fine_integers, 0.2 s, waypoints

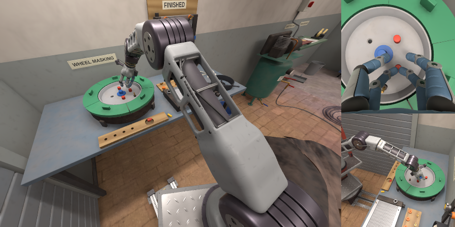R 1008 399 135, 16 39 -91, 92 -39 -1, 34, tips 18 -25 146, 18 25 147, -18 8 146, -18 -8 146. Base. Camera 303 181 551, 69 -8 -72, -11 -99 0
100778,39891,13509,-23729,-15732,-5169,3363,1842,-2479,14648,1842,2484,14658,-1842,809,14585,-1842,-787,14614,0,0,0

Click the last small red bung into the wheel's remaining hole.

100793,39892,13623,-23682,-15748,-5224,3368,1842,-2458,14665,1842,2587,14724,-1842,831,14671,-1842,-844,14576,7,1,-5
